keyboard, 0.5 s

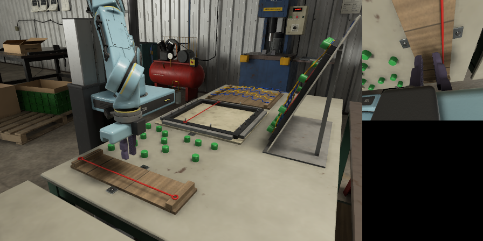R -131 308 582, 0 100 0, -53 0 -85, 17. Base. Camera 375, 0 36 93, 100 0 0

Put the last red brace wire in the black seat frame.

> a11 f6 s18
